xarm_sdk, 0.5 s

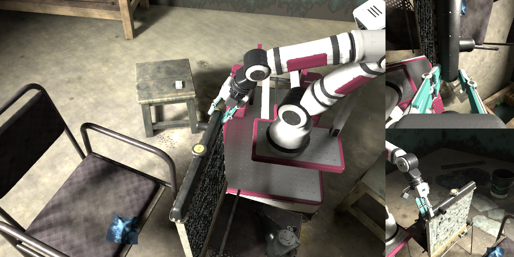R 485 -267 886, -6 -38 -92, -15 -91 38, 39. Camera 1231 -218 1696, -63 -12 -77, -17 98 -1
arm.set_servo_cartesian([484.6, -267.1, 886.0, 157.4, -0.2, -9.3])
arm.set_gripper_position(276)

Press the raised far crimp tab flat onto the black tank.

arm.set_servo_cartesian([484.1, -269.0, 887.5, 157.1, 0.0, -9.4])
arm.set_gripper_position(349)
